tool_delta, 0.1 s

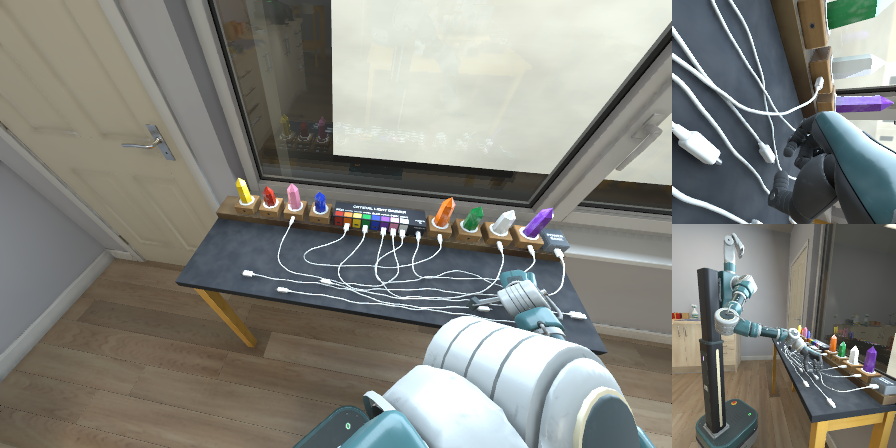R 522 666 310, 59 80 -11, 17 1 99, 9, tips 17 30 106, 18 64 108, 6 43 74, -10 40 66, -22 39 59. Base. Head -35 48. Camera 695, 0 74 67, 100 0 0

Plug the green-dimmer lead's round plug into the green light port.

R501501500500500500501t500500500i500500500m500500500r500500500l500500500 B500500500
